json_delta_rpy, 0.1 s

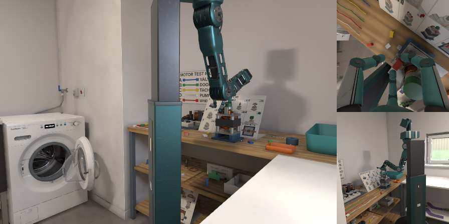R 295 311 190, -22 28 -93, 60 -72 -35, 43, tips 0 -29 152, 26 15 152, -26 15 153. Base. Camera -283 -900 296, 20 97 -10, 98 -20 0

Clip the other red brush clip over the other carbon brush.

{"arm": {"grip": 0.30, "middle": {"middle_x": 1.0, "middle_y": -0.8, "middle_z": -0.1}}}
